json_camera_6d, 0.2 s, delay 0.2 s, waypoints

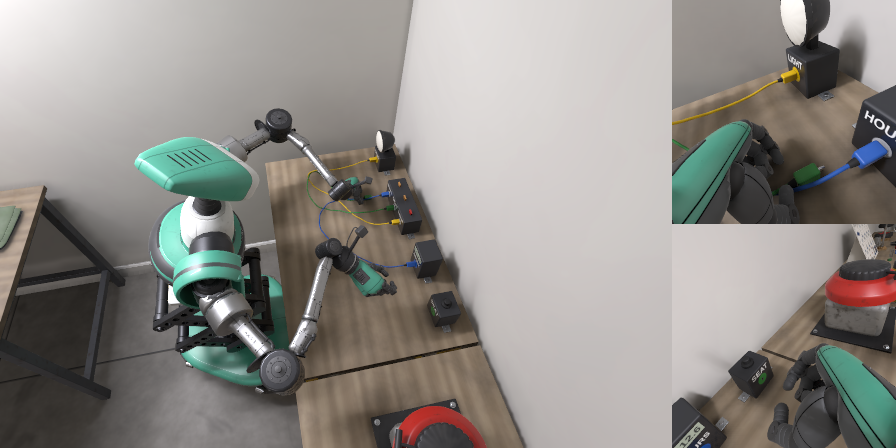R 160 163 1127, 64 15 76, 45 73 -52, 7, tips 18 31 106, 18 63 108, 6 44 74, -10 40 66, -22 39 60. L 103 -110 1525, 44 49 75, 8 81 -58, 14, tips 14 -26 108, 17 -66 108, 7 -44 74, -10 -40 66, -21 -39 59. Base. Camera 1185, 0 -58 -81
{"right": {"position": [0.160, 0.163, 1.127], "rotation": [0.627, -0.669, -0.399, 0.448, 0.728, -0.519], "gripper": 0.007, "thumb": [0.018, 0.031, 0.106], "index": [0.018, 0.063, 0.108], "middle": [0.006, 0.044, 0.074], "ring": [-0.010, 0.040, 0.066], "little": [-0.022, 0.039, 0.060]}, "left": {"position": [0.103, -0.110, 1.525], "rotation": [0.893, -0.318, -0.318, 0.083, 0.811, -0.578], "gripper": 0.014, "thumb": [0.014, -0.026, 0.108], "index": [0.017, -0.066, 0.108], "middle": [0.007, -0.044, 0.074], "ring": [-0.010, -0.040, 0.066], "little": [-0.021, -0.039, 0.059]}, "base": [0.000, 0.000, 0.000]}

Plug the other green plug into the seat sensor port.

{"right": {"position": [0.159, 0.163, 1.127], "rotation": [0.628, -0.669, -0.397, 0.450, 0.728, -0.517], "gripper": 0.008, "thumb": [0.018, 0.031, 0.107], "index": [0.018, 0.063, 0.108], "middle": [0.006, 0.044, 0.073], "ring": [-0.010, 0.040, 0.066], "little": [-0.021, 0.038, 0.059]}, "left": {"position": [0.105, -0.114, 1.519], "rotation": [0.892, -0.314, -0.326, 0.074, 0.812, -0.578], "gripper": 0.014, "thumb": [0.017, -0.028, 0.107], "index": [0.017, -0.066, 0.108], "middle": [0.007, -0.044, 0.074], "ring": [-0.010, -0.040, 0.066], "little": [-0.021, -0.039, 0.059]}, "base": [0.000, 0.000, -0.001]}
